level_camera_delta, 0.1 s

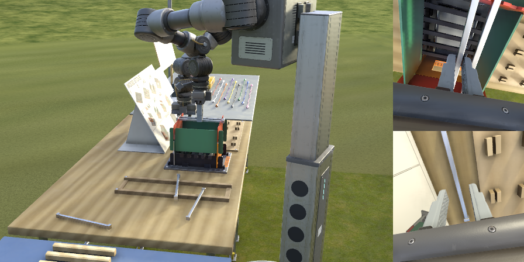R -49 656 2083, 0 100 0, 99 0 -15, 34. L 19 531 1826, 0 100 0, 15 0 99, 12. Base. Camera 708, 0 31 95, 100 -1 0

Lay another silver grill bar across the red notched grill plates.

R500500500 L500491500
